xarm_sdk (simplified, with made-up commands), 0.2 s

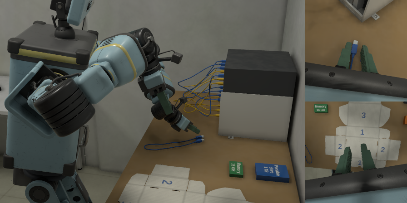R 366 -301 1216, 38 -2 -92, -1 -100 1, 22. L 533 158 900, 73 27 -63, 35 -94 0, 22. Base. Camera 279 -1239 1632, 4 92 -39, 100 -5 -2
right.set_servo_cartesian([366.3, -301.0, 1216.3, 179.1, -22.6, -0.2])
right.set_gripper_position(168)
left.set_servo_cartesian([533.3, 158.3, 900.4, 179.9, -51.1, 20.5])
left.set_gripper_position(168)
base.move(0.0, 0.0, 0.0)

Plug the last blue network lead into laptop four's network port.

left.set_servo_cartesian([536.5, 160.0, 891.4, 180.0, -51.1, 20.5])
base.move(0.1, 0.0, 0.0)
